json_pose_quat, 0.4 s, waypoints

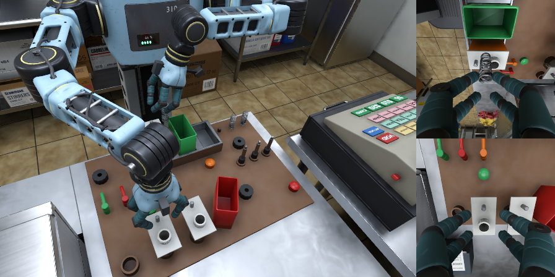R 615 -194 167, -1 1 -100, 0 100 1, 42, tips 19 -29 131, 19 29 131, -19 29 131, -19 -29 131. L 358 -96 234, 0 -37 -93, 100 0 0, 18, tips 19 17 131, 19 -17 131, -19 -15 131, -19 15 131. Base. Camera 862 -257 703, -55 36 -75, 46 88 9
{"right": {"position": [0.615, -0.194, 0.167], "rotation": [0.006, -0.001, -1.000, -0.006], "gripper": 0.042, "thumb": [0.019, -0.029, 0.131], "index": [0.019, 0.029, 0.131], "middle": [-0.019, 0.029, 0.131], "ring": [-0.019, -0.029, 0.131]}, "left": {"position": [0.358, -0.096, 0.234], "rotation": [0.133, 0.696, 0.693, -0.132], "gripper": 0.018, "thumb": [0.019, 0.017, 0.131], "index": [0.019, -0.017, 0.131], "middle": [-0.019, -0.015, 0.131], "ring": [-0.019, 0.015, 0.131]}, "base": [0.000, 0.000, 0.000]}

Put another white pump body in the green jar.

{"right": {"position": [0.630, -0.198, 0.161], "rotation": [-0.003, 0.000, -1.000, -0.002], "gripper": 0.041, "index": [0.019, 0.028, 0.130], "ring": [-0.019, -0.030, 0.131]}, "left": {"position": [0.357, -0.095, 0.234], "rotation": [0.136, 0.695, 0.693, -0.136], "gripper": 0.014, "thumb": [0.019, 0.015, 0.131], "index": [0.019, -0.015, 0.130], "middle": [-0.019, -0.014, 0.130], "ring": [-0.019, 0.016, 0.131]}}
